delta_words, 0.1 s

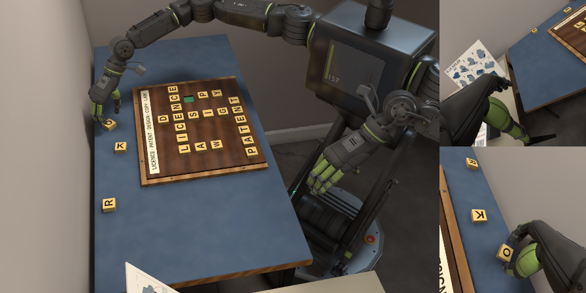R -353 965 1100, 0 100 0, -64 0 -77, 43, tips 15 18 124, 24 76 125, 7 76 125, -10 40 66, -22 39 59. L 271 795 691, -1 100 -1, 95 1 32, 96, tips 15 12 123, 21 -106 124, 4 -106 125, -13 -107 122, -28 -104 102. Base. Camera 1016, 0 71 70, 100 0 0

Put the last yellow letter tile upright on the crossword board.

R left 4 down 7 near 1 open 1t500499500i500501500m500500500r500500500l500500500 L right 0 tipaway 0 B500500500
